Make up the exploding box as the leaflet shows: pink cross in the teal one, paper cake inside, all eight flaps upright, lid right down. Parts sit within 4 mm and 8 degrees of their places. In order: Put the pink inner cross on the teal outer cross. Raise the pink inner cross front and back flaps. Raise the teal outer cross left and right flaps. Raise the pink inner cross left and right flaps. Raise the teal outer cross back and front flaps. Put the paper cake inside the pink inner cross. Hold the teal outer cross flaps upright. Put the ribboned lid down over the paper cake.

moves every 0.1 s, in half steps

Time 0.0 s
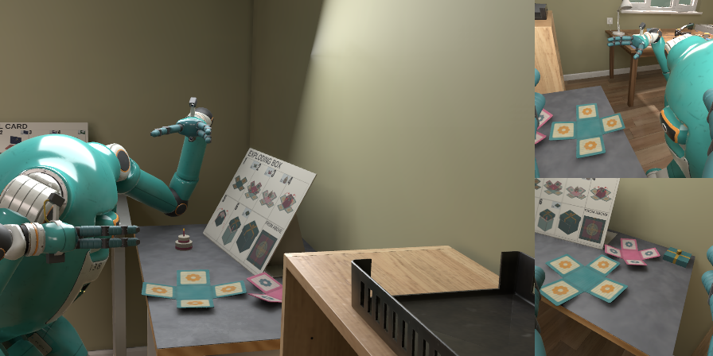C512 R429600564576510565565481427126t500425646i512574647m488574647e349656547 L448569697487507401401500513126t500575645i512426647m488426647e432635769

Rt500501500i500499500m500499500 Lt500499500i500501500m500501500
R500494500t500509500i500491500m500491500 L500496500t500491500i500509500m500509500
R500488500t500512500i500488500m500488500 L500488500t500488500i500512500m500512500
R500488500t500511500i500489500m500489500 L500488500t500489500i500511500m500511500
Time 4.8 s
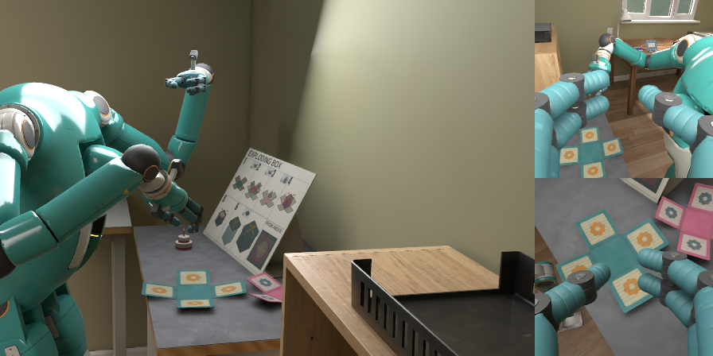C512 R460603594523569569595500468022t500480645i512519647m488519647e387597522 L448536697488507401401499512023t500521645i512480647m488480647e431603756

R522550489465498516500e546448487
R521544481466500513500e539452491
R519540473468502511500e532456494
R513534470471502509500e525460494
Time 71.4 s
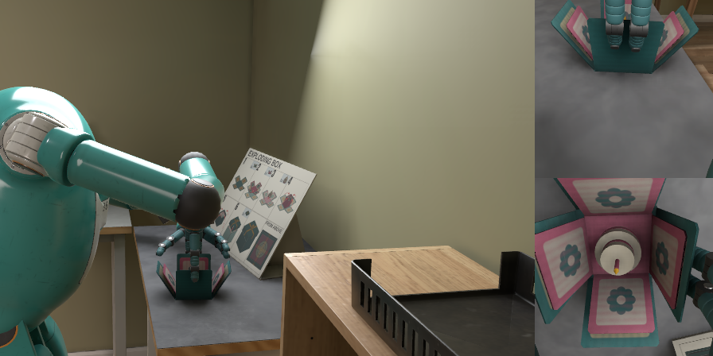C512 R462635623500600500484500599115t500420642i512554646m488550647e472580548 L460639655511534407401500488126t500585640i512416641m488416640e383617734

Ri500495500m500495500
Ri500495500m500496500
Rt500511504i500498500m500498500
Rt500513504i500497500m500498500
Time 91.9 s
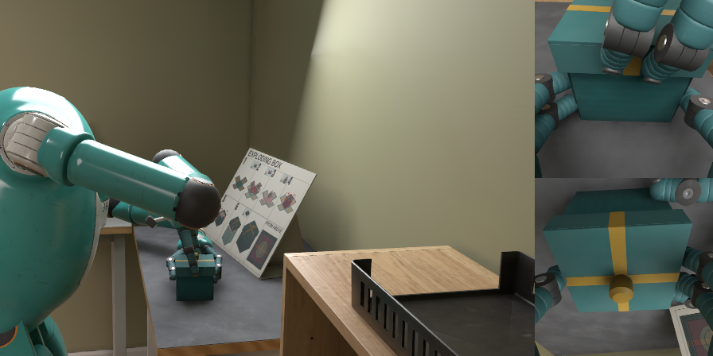C512 R462632621525597504483500599084t500447645i512548647m488548647e472579547 L464645630512534407401500487081t500553646i512455647m488455647e392624722

Rt500538494i500471496m500471496 Lt500502500i500498500m500498500
Rt500538494i500471496m500471496 Lt500503500i500497500m500497500
Rt500539493i500469495m500469495 Lt500503500i500496500m500496500
Lt500507500i500490500m500490500
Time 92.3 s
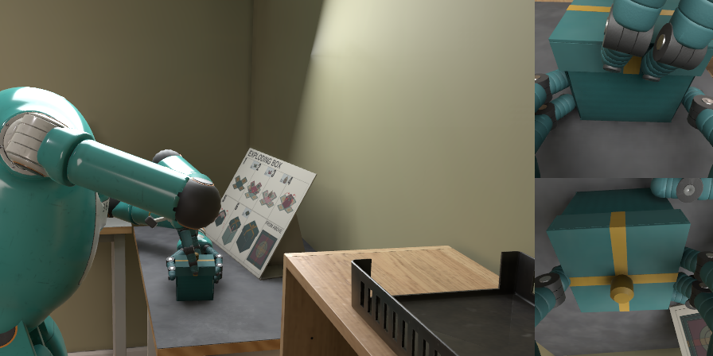C512 R462632621525597504483500599078t500450645i512546646m488546646e472579547 L464645630512534407401500487088t500556646i512451647m488451647e392624722

Rt500536494i500471496m500471496 Lt500511500i500485500m500485500
Rt500531496i500475497m500475497 Lt500507500
Rt500526497i500479498m500480498
Rt500522498i500482498m500482498
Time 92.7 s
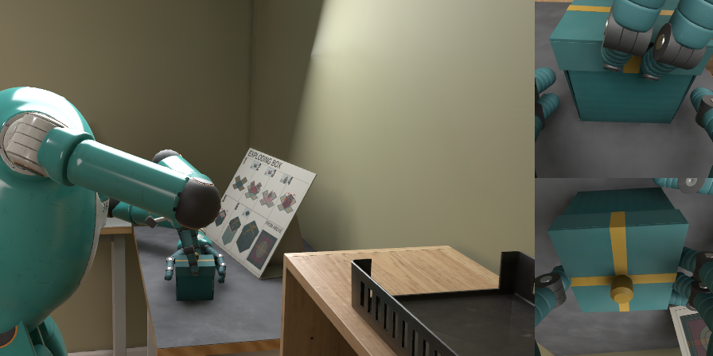C512 R462632621525597504483500599078t500451645i512545647m488545647e472579547 L464645630512534407401500487109t500564646i512438647m488438647e392624722

Rt500520499i500483499m500483499
Rt500520499i500484499m500484499
Rt500519499i500485499
Rm500485499
Rt500509500i500493500m500493500
Rt500499500i500501500m500501500
Rt500498500i500502500m500502500
Rt500498500i500503500m500503500
Rt500497500i500503500m500503500
Rt500493500i500509500m500509500
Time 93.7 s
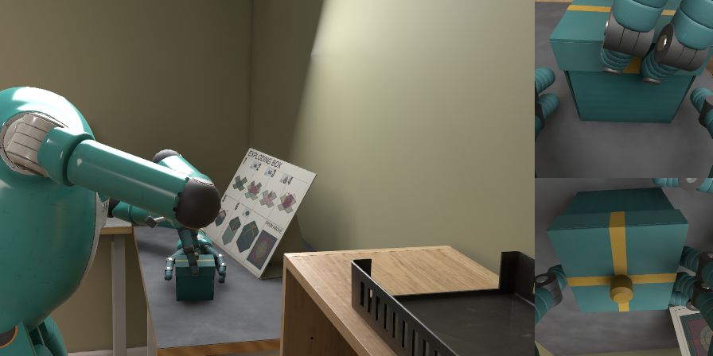C512 R462632621525597504483500599085t500447645i512549647m488549647e472579547 L464645630512534407401500487110t500564646i512438647m488437647e392624722

Rt500487500i500514500m500514500
Rt500491500
hold
hold
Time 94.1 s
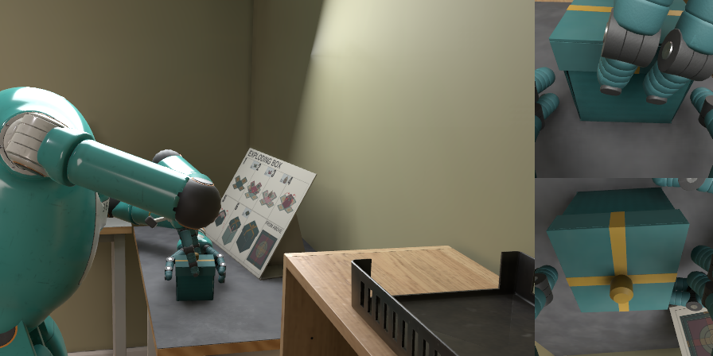C512 R462632621525597504483500599108t500436645i512562647m488562647e472579547 L464645630512534407401500487110t500564646i512438647m488437647e392624722

hold
Ri500501500m500501500
hold
hold
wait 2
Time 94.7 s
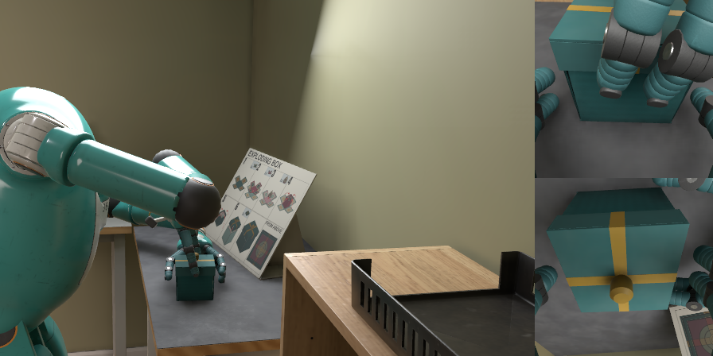C512 R462632621525597504483500599110t500436645i512563647m488563647e472579547 L464645630512534407401500487110t500564646i512438647m488437647e392624722

L498498513
L495492531
R498484501 L495486548
R498456501 L492480559
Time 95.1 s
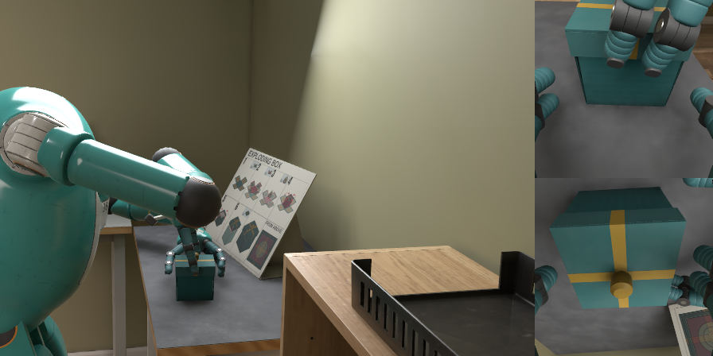C512 R461629620525597504483500599110t500436645i512563647m488563647e472578547 L463643638512535407401500487110t500564646i512438647m488437647e390622725

R501434496e513446502 L489468563
R503422489e512422492 L486456559
R508420468e502424468 L486444555
R514424445 L488440554
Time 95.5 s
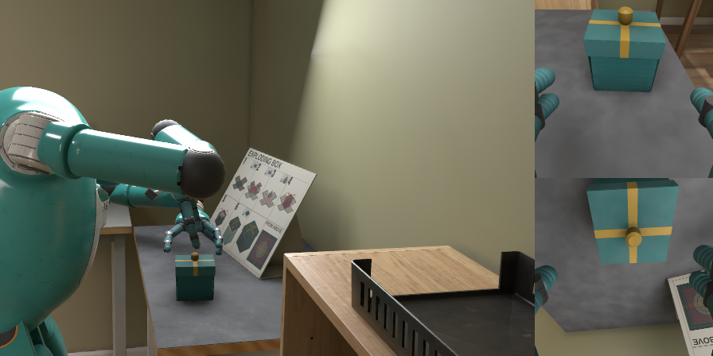C512 R463613615525597504483500599110t500436645i512563647m488563647e474564544 L460633651512535407401500487110t500564646i512438647m488437647e386617734

R514440439 L488450546
R512452448 L492460532
R507472468 L495476518
R503488489
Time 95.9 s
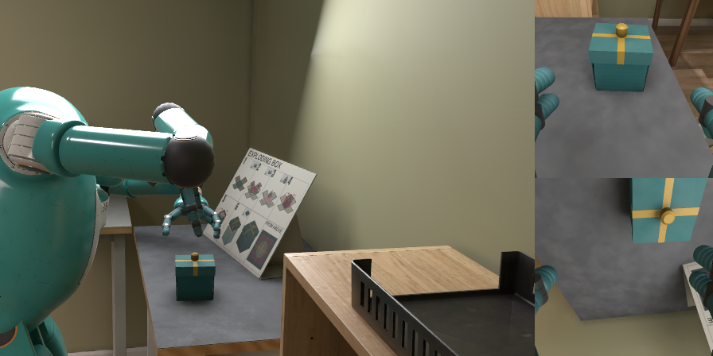C512 R465604606525597504483500599110t500436645i512563647m488563647e470556531 L459625657512535407401500487110t500564646i512438647m488437647e383612739

hold
L500500500
hold
hold
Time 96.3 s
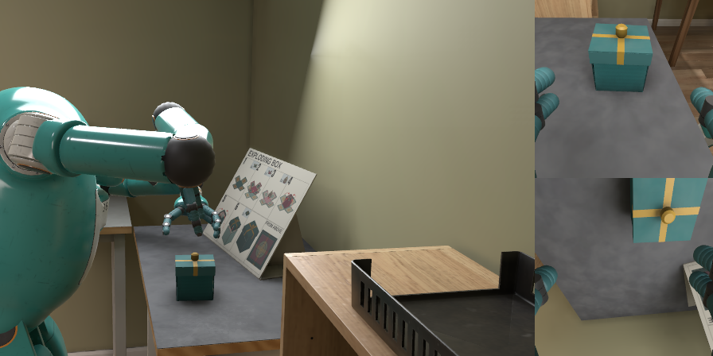C512 R465604606525597504483501599110t500436645i512563647m488563647e470556531 L459625657512534407401500487110t500564646i512438647m488437647e383612739

hold
hold
hold
hold
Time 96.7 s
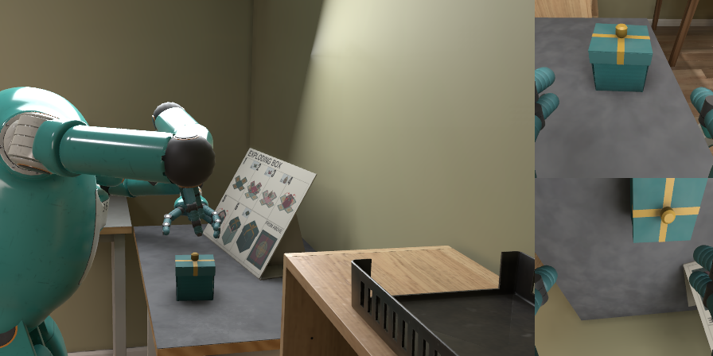C512 R465604606525597504483501599110t500436645i512563647m488563647e470556532 L459625657512534407401500487110t500564646i512438647m488437647e383612739

done
